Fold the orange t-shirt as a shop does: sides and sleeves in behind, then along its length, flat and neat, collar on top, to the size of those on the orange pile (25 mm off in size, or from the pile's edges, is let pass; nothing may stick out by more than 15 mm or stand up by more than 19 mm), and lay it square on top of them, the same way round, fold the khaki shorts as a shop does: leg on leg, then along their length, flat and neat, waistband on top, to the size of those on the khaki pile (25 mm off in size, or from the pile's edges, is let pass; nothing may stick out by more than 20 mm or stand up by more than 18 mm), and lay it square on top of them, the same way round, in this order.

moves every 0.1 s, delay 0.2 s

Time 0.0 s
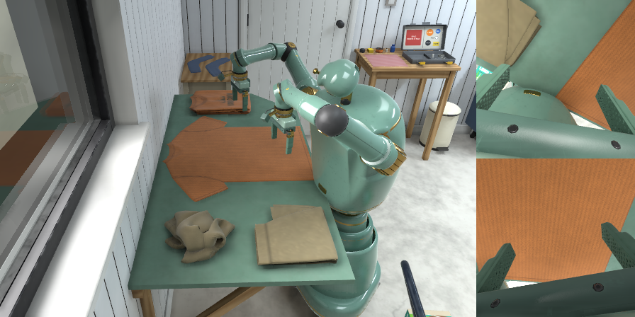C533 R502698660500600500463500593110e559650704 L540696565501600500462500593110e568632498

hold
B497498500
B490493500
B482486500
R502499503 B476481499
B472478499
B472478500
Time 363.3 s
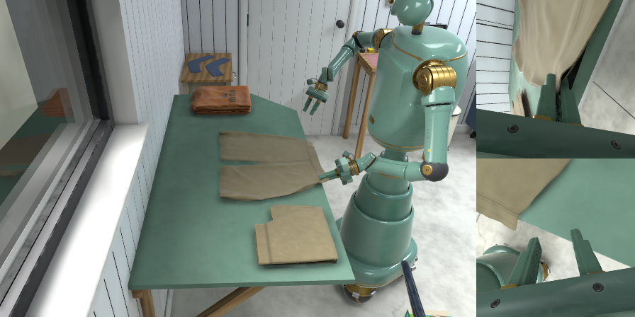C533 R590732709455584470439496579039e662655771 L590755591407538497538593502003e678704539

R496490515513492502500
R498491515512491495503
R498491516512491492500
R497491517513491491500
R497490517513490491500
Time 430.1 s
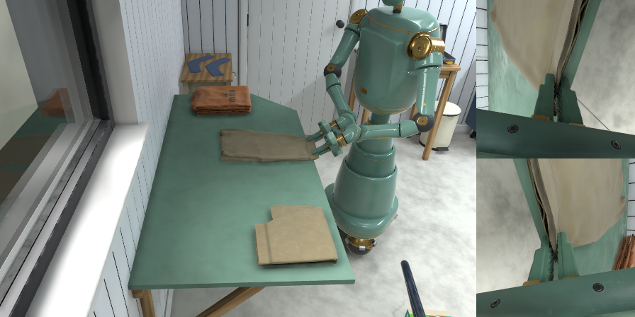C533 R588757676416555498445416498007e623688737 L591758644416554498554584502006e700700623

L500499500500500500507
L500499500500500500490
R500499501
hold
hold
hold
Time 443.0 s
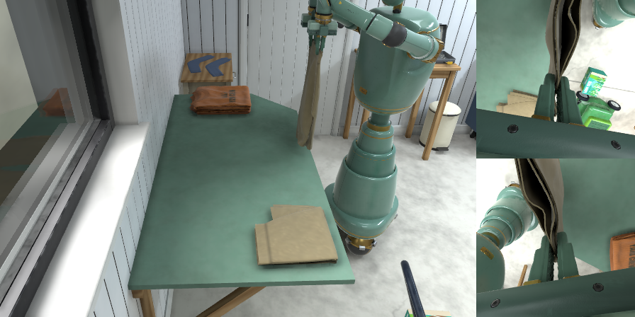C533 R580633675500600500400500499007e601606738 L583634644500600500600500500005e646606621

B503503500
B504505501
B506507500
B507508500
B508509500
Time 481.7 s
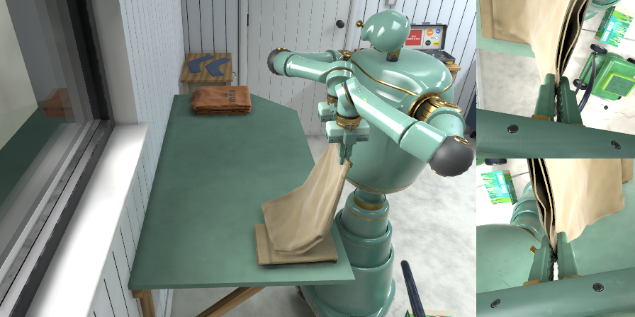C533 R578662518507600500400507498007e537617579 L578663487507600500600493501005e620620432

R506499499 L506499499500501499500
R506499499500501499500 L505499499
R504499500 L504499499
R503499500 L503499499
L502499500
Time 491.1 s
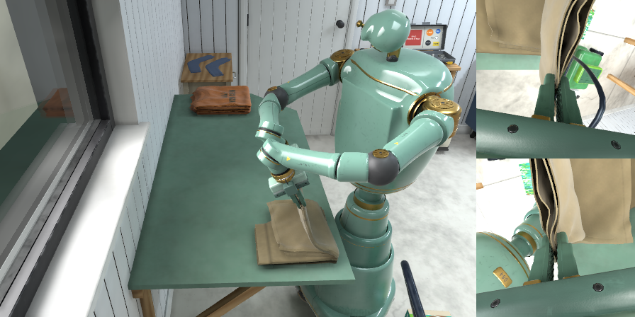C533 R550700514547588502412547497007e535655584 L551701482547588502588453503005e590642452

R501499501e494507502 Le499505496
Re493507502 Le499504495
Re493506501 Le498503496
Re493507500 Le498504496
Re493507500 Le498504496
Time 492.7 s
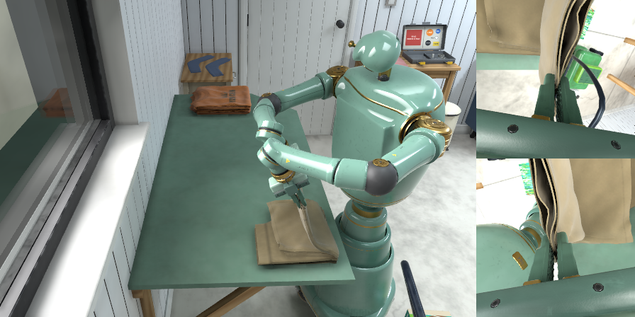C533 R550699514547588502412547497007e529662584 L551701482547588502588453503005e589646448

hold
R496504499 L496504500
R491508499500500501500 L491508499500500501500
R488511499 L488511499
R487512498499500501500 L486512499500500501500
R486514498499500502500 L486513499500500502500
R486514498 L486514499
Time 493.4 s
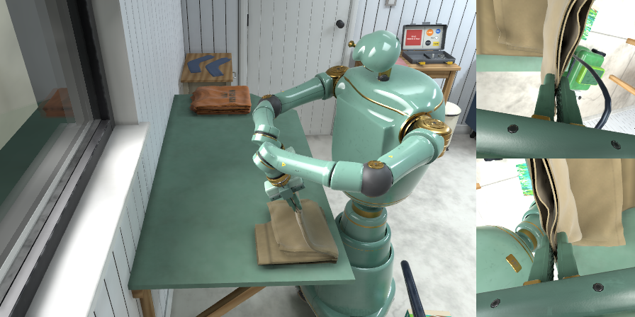C533 R545703513547588502412547497007e530663583 L547705482546589502589454503005e587649449

R487514498500500501500 L486515499
R487515498500500501500 L487515499499500501500
R488516499 L488515498499500502500
R489516499499500502500 L489516499
R490517498 L489517499
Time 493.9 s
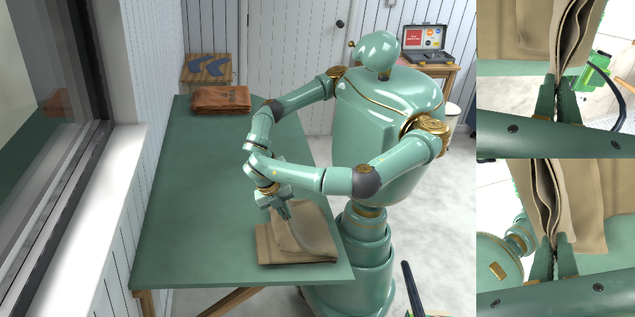C533 R538712512545589502411545497007e531667581 L539713481545590501589455503005e583655455

R489518498 L488518499
R489518499 L489518499500500501500
R490518499 L490518499
R491516499500500501500 L491517499
R492515499 L491515499
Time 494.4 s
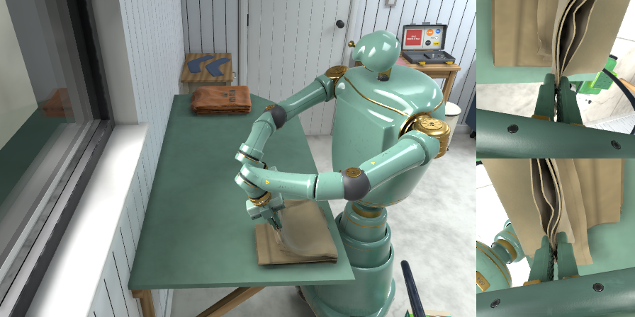C533 R532722511544590501410544496007e534671578 L533723480544590502590456503005e579663462

R494513499 L493512500500500501500
R495509499500501501500 L496509500
R498504500 L498505500499500501500
L500501500
hold
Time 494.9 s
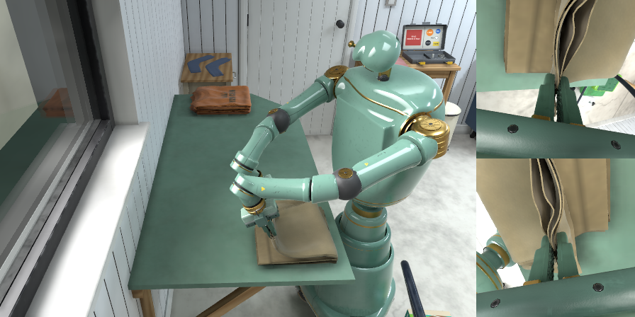C533 R528729511543590501410543497007e537674574 L529730480543590502590457503005e576667469

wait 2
R500499500 L500499500
Re498502501 L500498500e500502497
R501498500 Le501504495
Re494507504 Le500505492
Re493508504 Le499504491
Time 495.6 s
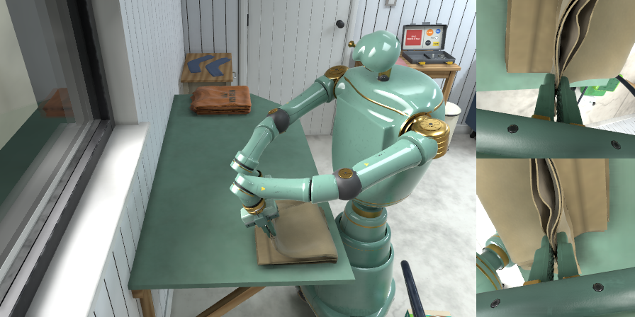C533 R528729511543590501410543497007e537674575 L529730480542591501590458504005e576668468

R500499500500500500500e491510504 L501498501e499505489
R500498500e490510504 Le499505489
Re489511505 Le498506489
R501499501e488511505 L501499500e498507488
Re488511504 Le498507489
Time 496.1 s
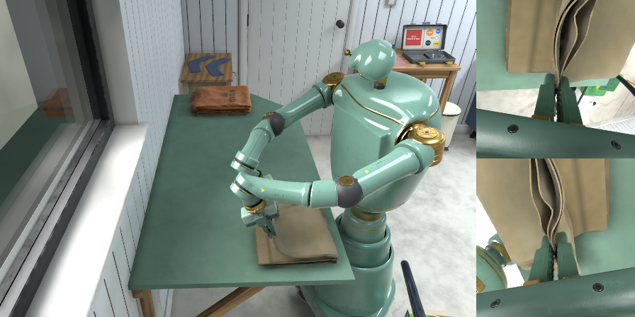C533 R528728511542591501409542497007e532679577 L529730480542591501591458504005e576671463

Re489511503 L501499500e498506489
Re489510502 Le497506490
R501500500e490509502 Le497505491
R500500501e491508502 Le497505493
Re492507501 L501500501e498504494
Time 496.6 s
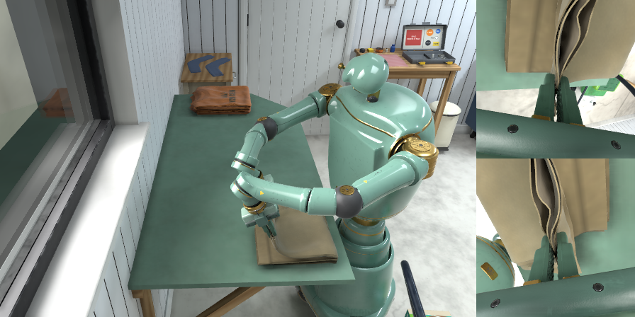C533 R528728511542591501409542497007e526685579 L529730480542591501591458504005e575675457

Re494506500 Le498503495
R501500500 L501500500
R501501500e498503500 Le499502498
hold
hold
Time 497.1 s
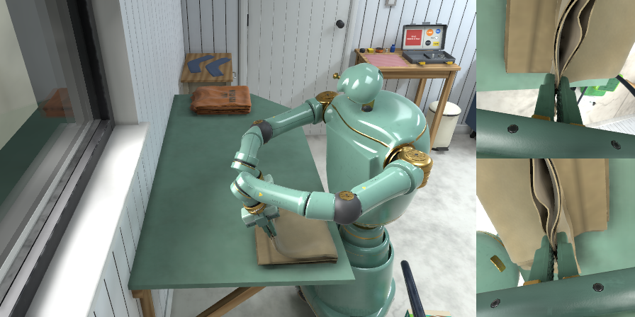C533 R528729511542591501409542497007e522688580 L529730480542591501591458504005e574677454

hold
hold
R498504500500500498500 L498505500500501498500
R495509500500500496500 L494510500501501496500
R493512500500500495500 L493513499500500496500
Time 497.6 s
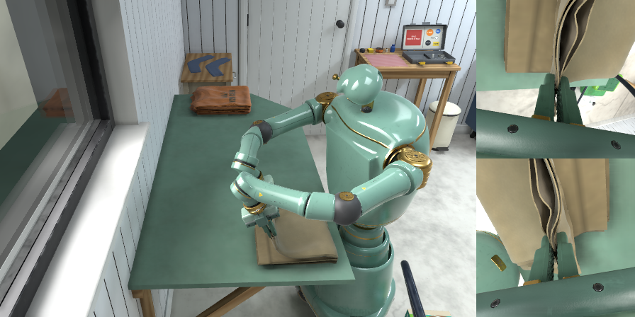C533 R528729511542591501409542497007e522689580 L529730480542591501590458504005e573677453

R493513500500499495500 L493514499500500496500
R494513499501499496500 L493513499500500496500
R494513499501500496500 L494512500500500496500
R495512500500500497500 L495512500500501497500
R496510500500500498500 L496511500500501498500
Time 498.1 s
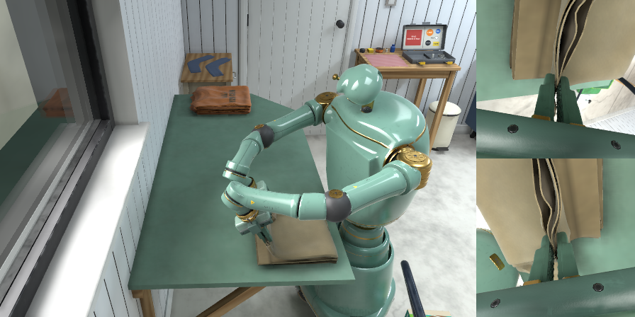C533 R524735510550587502413550496007e524692576 L525737479550587502587450503005e568681461

R496510499500500498500 L496510500500500498500
R497510499500500498500 L496510500500500498500
R497509500500500498500 L497510500499500498500
R498508500500501498500 L498508500499500498500
R499506500500500498500 L499506500500500498500
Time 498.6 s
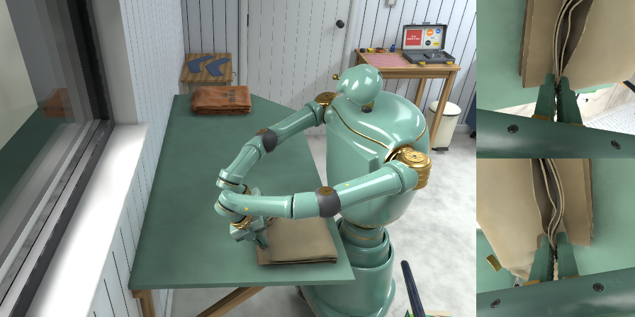C533 R522741510555584502416555497007e527694572 L523743479554584502584446502005e564686471

R500505500500500498500 L500504500500500498500
L500502500
hold
hold
hold
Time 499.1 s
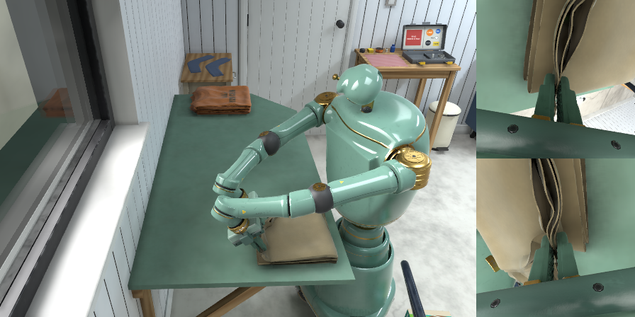C533 R521745510558582502418558497007e529695569 L522746479557582502582443502005e562688478

L501500500500500499500
R501500500500500500505 L501500500500500499515
R500500500 L500499500500500500506
R499499500500500501512 L500498500500500501518
R499497500 L499497500500500502500
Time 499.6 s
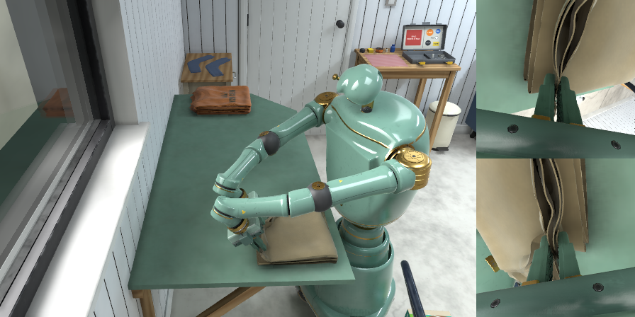C533 R521745510557582502418557497009e529695569 L522746479557582502582443502005e562688480

R498497500500500502511 L498497500500500502521
R497497500 L497497500
R496497500499500502500 L497496501500500501500
R495496500499500503500 L496496501500500502500
R495496500500500504503 L495496500500500504503
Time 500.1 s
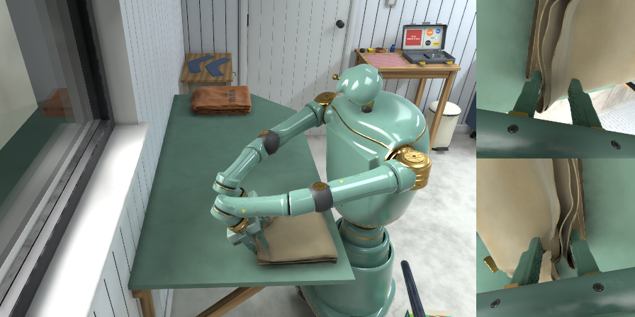C533 R520744510556583502417556497035e529694569 L521745478556583502583444502034e562688479

R494497500500500504500 L494496500499500505500
R493497500500500504500 L493496499499500505500
R493496500500500505500 L492496500500500505500
R492496500500500505500 L492496501500500505500
R493495500500500505500 L493495500500500504500
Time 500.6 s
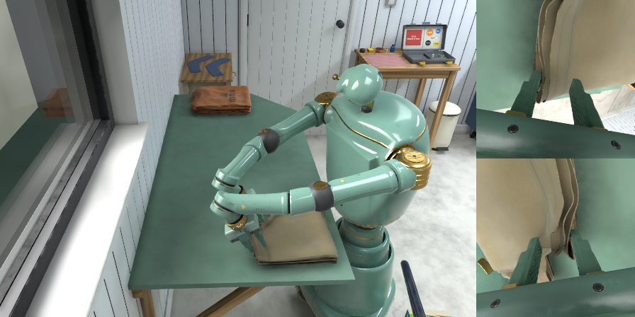C533 R516742510550587502414550497038e528692569 L518744478550587501587450503037e562686478

R494494500500500505503 L494494500500500504503
R493493501499500505500 L494493500500500506500
R494492500499500506500 L494492500500500507500
R494490500500500508500 L494489500500500507500
R494487500500500508500 L494487500500500508500
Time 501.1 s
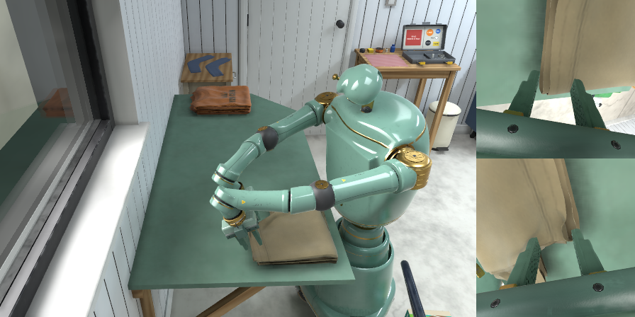C533 R512740510542591501409542496041e527690571 L513741478542591501591458503040e563684475

R495486500500500508500 L495485501500499508500
R497485500500500507500 L497485500500499508500
R498484501500500507500 L499484500500500507500
R501482501499500506500 L502482500500500506500
R505480501499500506500 L505479500500500506500
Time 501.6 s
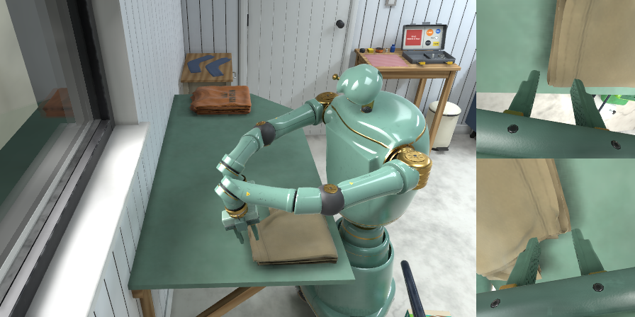C533 R509733509528596501404528496041e524686574 L510734478528596501596472504040e566680465

R508478501500500506500 L508478500500500506500
R510478500500500505500 L510478501500500505500
R510479500500500505500 L511478500500500505500
R510481501500500505500 L510481500500500505500
R509484501500500505500 L508485500500500505500
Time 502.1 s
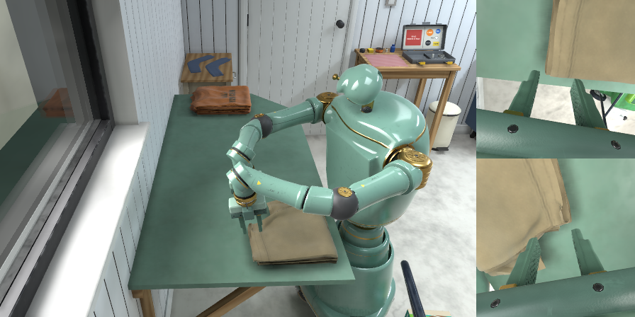C533 R511722509516599500401516496041e521680578 L513723478517599500599483504040e572674455

R506490501500500504500 L506490501501500504500
hold
R500499500 L501499500500500500500
L500500500
hold
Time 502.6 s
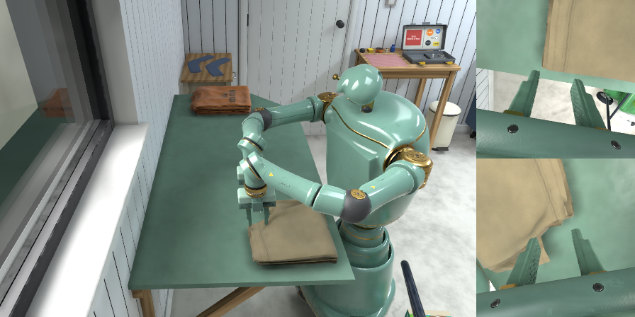C533 R515715510509600500400509496041e521675580 L516717478508600501600492503040e577671449

hold
R509502505500497501506 L510503499500500501506
R517504510500494502513 L520507497500500501513
R523506514500493502500 L528510495500500502500
R526507517500493502506 L532512495500500502506
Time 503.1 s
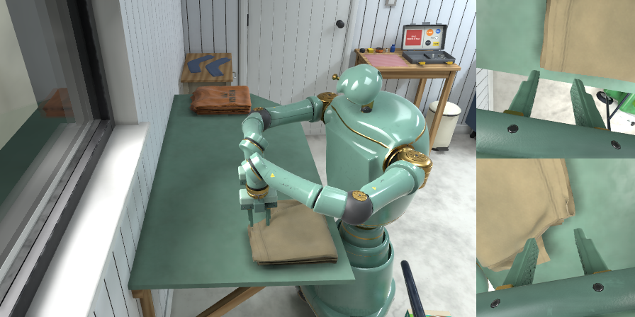C533 R516716510508600500401508494047e520675581 L518717478508600500600492503040e578672448

R530509519500493501500 L535513495500500501500
R532509520500492501507e495509515 L538514494500500501507
R532509520500492501500e497509511 L539514494500500501500
R531509519500493501507e498506510 L538514494500500501507
R529508518500493502500e498504508 L535513494500500501500
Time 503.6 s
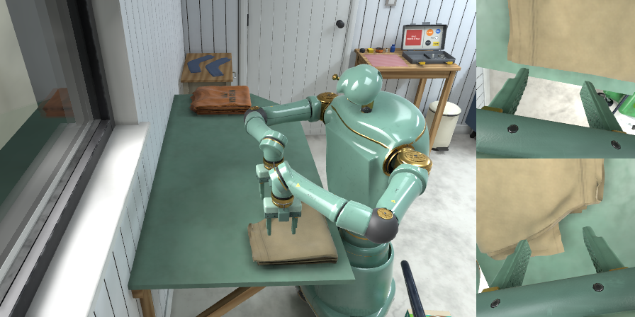C533 R532721520504600500402504480067e517679589 L537725475504600500600496503066e592676435

R526507516500493502506e498504507 L531512495500500501506
R521506513501492501500e499503503 L525510496500500501500
R516505510501493501500 L519507497500500501500
R509503506 L511504499
R503500502500498500500
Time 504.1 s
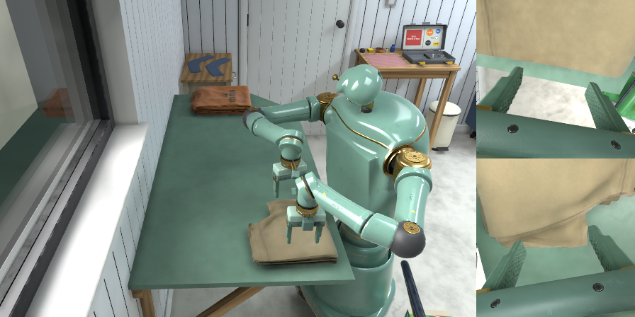C533 R545725529500600500406500466080e516681593 L553731473500600500600500503079e607680427

hold
hold
hold
hold
hold
R500501500
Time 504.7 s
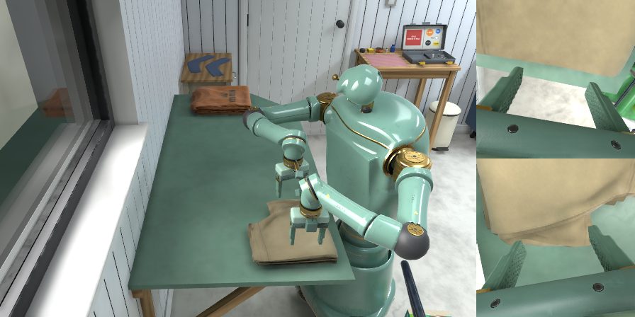C533 R547725530500600500407500464080e516682594 L555732473501600500600500503079e610681426

L501499500
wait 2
L500500500
hold
Re502501501 L500500500e502496501
Re504500502 Le503494502
R501500500e505499503 L501500501e503495503
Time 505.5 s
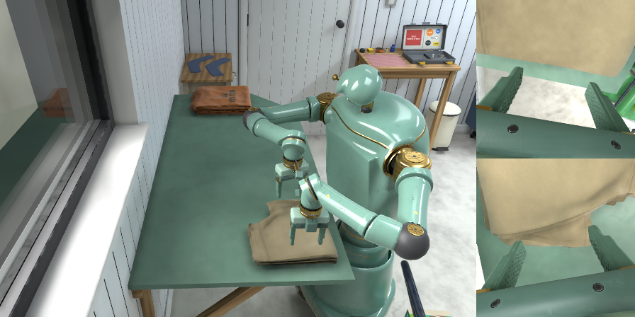C533 R546725529500600500407500464080e516682594 L555732473501600500600499503079e610681426

Re506499503 Le503495503
Re507499504 L500501500e504493504
Re508498505 Le504492504
Re509497505 Le504491505
Re510497505 Le504491505
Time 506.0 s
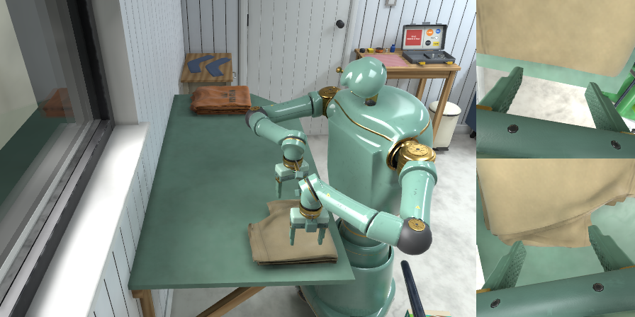C533 R546725529500600500407500464080e519681595 L555732472501600500600499503079e611678428

Re510497505 L500499500e504491505
Re510497504 Le504490505
R500499500e510496504 Le504490505
Re509496504 L500499501e503491505
R501499500e508496503 Le503492504
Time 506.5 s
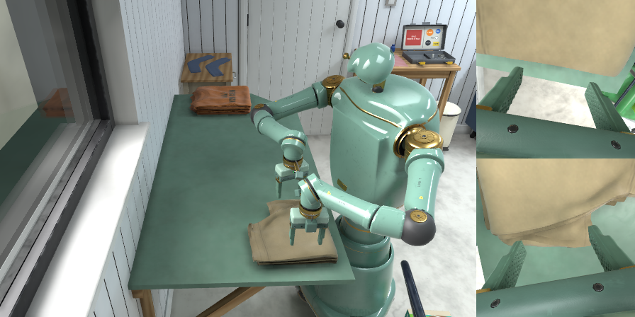C533 R546726530500600500407500464080e524679597 L555732472501600500600499503079e613672430

R501499500e507496503 L500499500e503493503
Re505497502 Le503494502
R500498500
R500498500e502498501 Le501497501
hold
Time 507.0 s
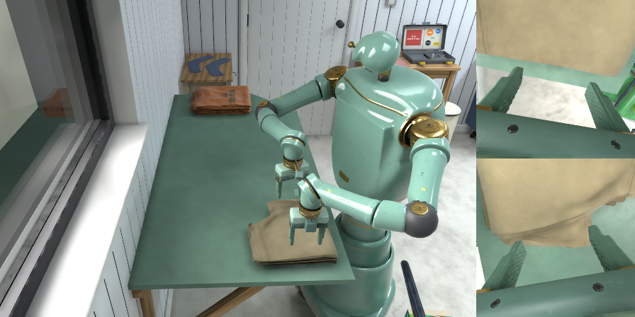C533 R547726530500600500407500464080e528677599 L555732473501600500600499503079e614668433

hold
hold
hold
R500508501500498500500 L500505500
R499518501500496500500 L499513500
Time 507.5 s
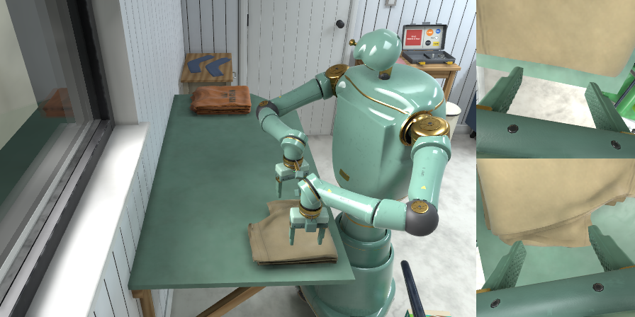C533 R547725530500600500407500464080e529677599 L555732473501600500600499503079e614668433

R499524501499495500500 L498518500
R499525501499495500500 L498518500501500501500
R499524501500495500500 L499517500
R500521500500495500500 L499515500
R500517500 L500513500
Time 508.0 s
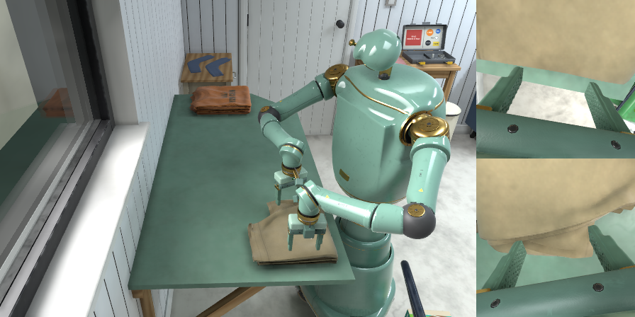C533 R546735530500600500410500457080e532684601 L554739472501600500600499503079e614671434

R500514501 L500510501
R500512501 L500509500
R500511500e506510501 L500508500
R501510500 L501507500
R501509500 L501505500
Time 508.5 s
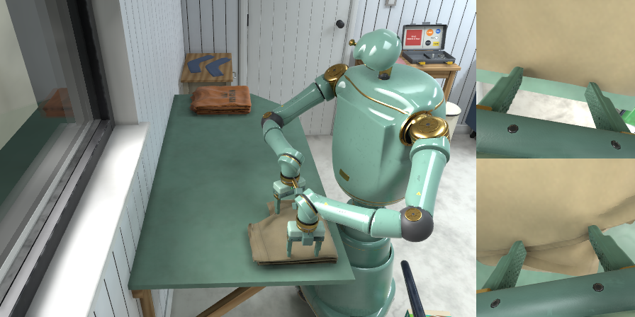C533 R546745530501600500411501454080e535690602 L554746472500600500600500503079e614675436

R500507500 L500504500
R500504500
L500501500
hold
hold
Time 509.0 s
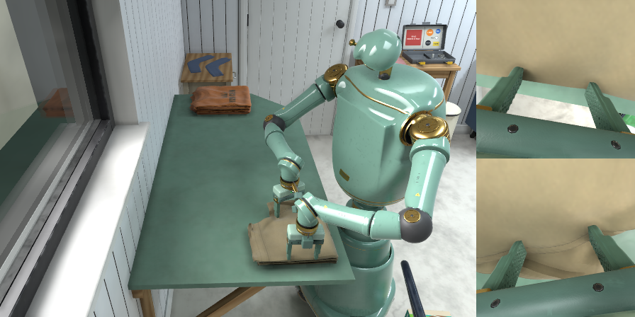C533 R546749530500600500412500453080e537693602 L554749473500600500600500503079e614677436

hold
L500501500
L500502500
L500502500
L500502500
R501502500
L501502500
R502502500
R503502500500500500500 L502502500
R504502501 L503501500
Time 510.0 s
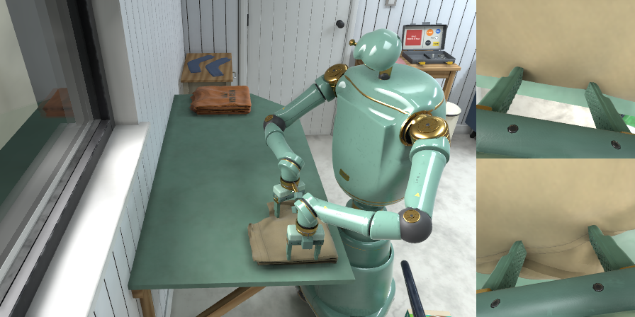C533 R546749530500600500412500453080e537693602 L554750473500600500600500503079e614677436

R505502501 L503501500
R506502501 L503501500
R507502501 L503501501
R506502501 L504501501
R506502501 L504501500
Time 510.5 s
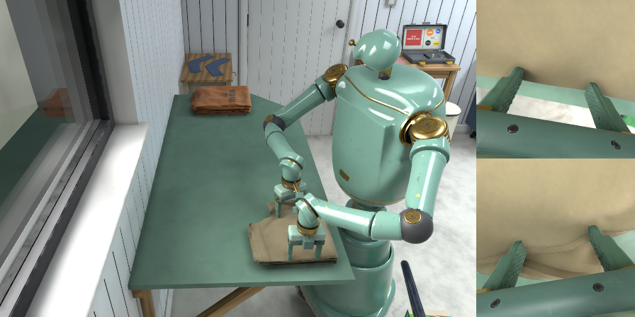C533 R547749530500600500411499453080e537693602 L555750473500600501600500503079e615677436

R506502502 L503501500
L503500500
R503502501
R503502501
hold
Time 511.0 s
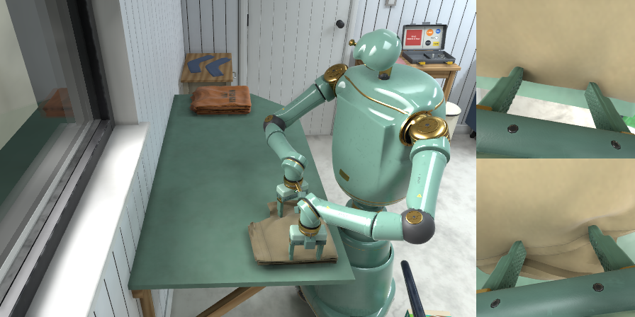C533 R549749531500600499411499453080e537694602 L556750473500600501600500503079e616677435

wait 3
R503502501
R504502502
R505502502 L502500501
R506502502
R506502502 L502501500
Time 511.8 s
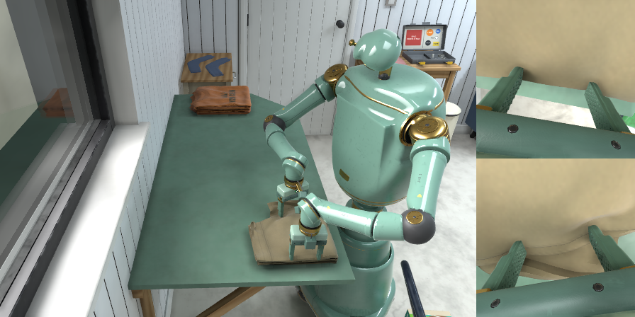C533 R549749531500600499411499454080e537694602 L557750473500600501600500503079e616677435

R506502502 L503501501
R506502503 L503500501
R506502503
R506502502 L502500500
R506502502
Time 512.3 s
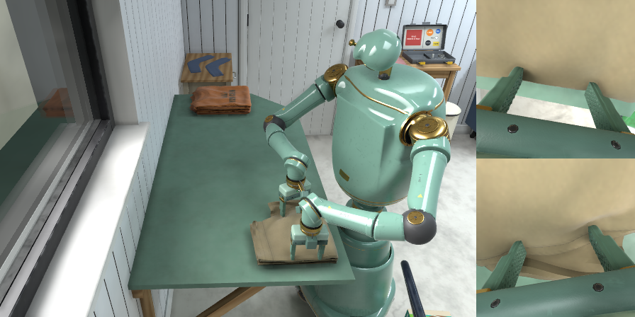C533 R551749531500600499411499454080e537694602 L557750473500600500600500503079e617677435

R505502502 L502500501
R504502502
hold
hold
hold
R504502502 L501501500
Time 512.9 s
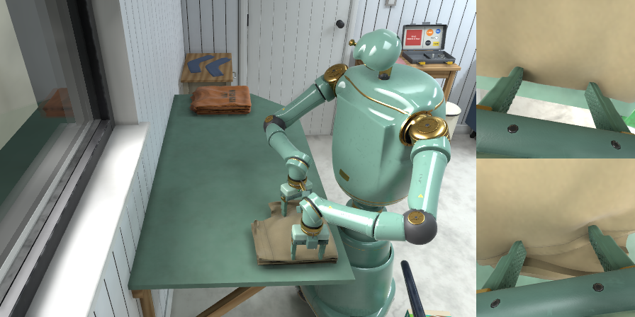C533 R552749532499600499411499454080e537694602 L558750473500600500600500503079e617677435

R505502502 L501502500
R505502502 L501503500
R505502502 L501504500
R505502502 L501504500
R505502502500500499505 L502504500500499500506
R505502502
